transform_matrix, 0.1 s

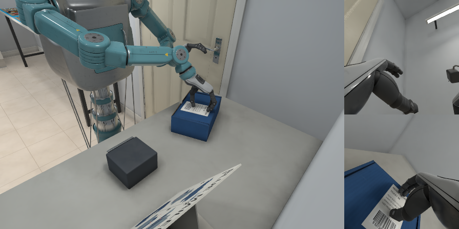R 608 40 97, 2 1 -100, 97 25 2, 47, tips 15 16 124, 21 78 126, 4 79 125. L 483 190 217, 94 -27 -20, -32 -53 -78, 83, tips 15 2 124, 21 -96 126, 4 -96 126. Base. Camera 920 -615 555, -46 67 -58, 81 59 3
right matrix: -0.255 0.967 0.018 0.608 0.967 0.255 0.006 0.040 0.001 0.019 -1.000 0.097; gripper: 0.047; thumb: 0.015 0.016 0.124; index: 0.021 0.078 0.126; middle: 0.004 0.079 0.125
left matrix: -0.103 -0.322 0.941 0.483 -0.804 -0.530 -0.269 0.190 0.586 -0.784 -0.204 0.217; gripper: 0.083; thumb: 0.015 0.002 0.124; index: 0.021 -0.096 0.126; middle: 0.004 -0.096 0.126
base: 0.000 0.000 0.000

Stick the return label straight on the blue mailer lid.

right matrix: -0.263 0.964 0.024 0.599 0.965 0.263 0.013 0.029 0.006 0.027 -1.000 0.129; gripper: 0.060; thumb: 0.015 0.008 0.124; index: 0.021 0.087 0.126; middle: 0.004 0.086 0.125
left matrix: -0.103 -0.321 0.941 0.483 -0.804 -0.530 -0.269 0.190 0.586 -0.785 -0.204 0.218
